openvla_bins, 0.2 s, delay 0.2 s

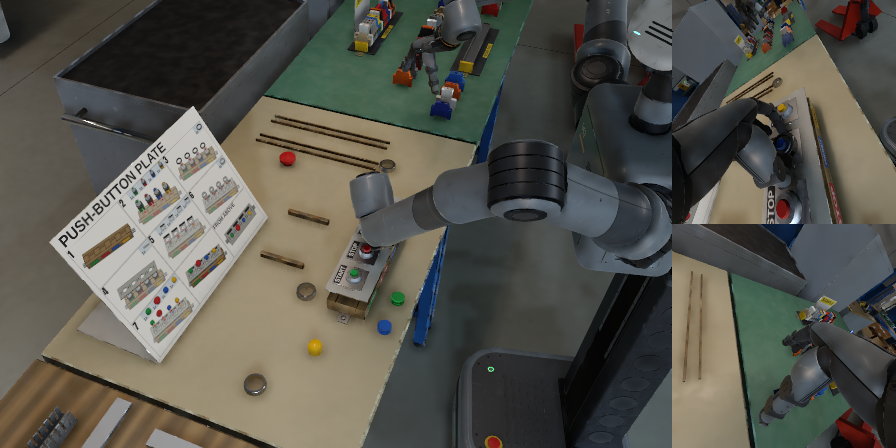R 215 -367 1556, 0 71 71, -45 -63 63, 96, tips 17 -13 122, 29 106 123, 6 107 125, -18 107 121. L 85 9 1302, 0 70 71, -5 71 -70, 20, tips 17 -21 108, 26 -70 109, 6 -45 63, -13 -42 57. Base. Camera 991, 0 -71 -71

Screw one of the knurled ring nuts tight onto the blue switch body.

128 128 128 128 128 128 255 128 128 128 128 128 128 128 128 128 128 128 128 129 128 128 127 189 188 11 128 128 128 128 128 128 128 128 128 128 128 128 128 128 128
